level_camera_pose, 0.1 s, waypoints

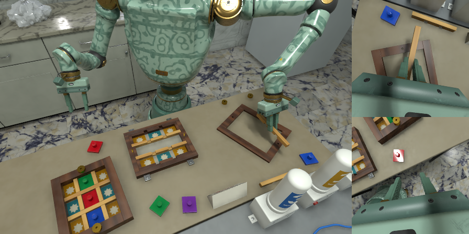R -391 628 613, 5 91 -42, -99 -2 -15, 50. L 398 673 554, 17 90 -39, -92 0 -40, 13. Base. Camera 761, 1 74 67, 100 -1 0
R402657403505591458401498485050 L599668389517590461408500460013 B500500500

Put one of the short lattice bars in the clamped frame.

R402657403505591459401499485050 L574668385517590461409499459000
